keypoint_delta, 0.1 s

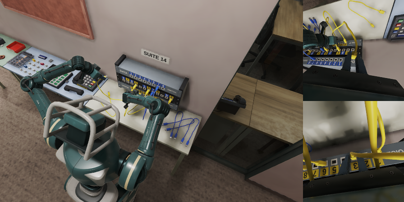R -51 1027 796, 31 69 65, -90 0 43, 22. L -274 820 770, 40 85 34, -65 0 76, 14. Base. Camera 1929, 3 81 59, 100 -4 0

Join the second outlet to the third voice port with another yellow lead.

R498493495499500500499500500 L500500500509500490491500510 B500500500
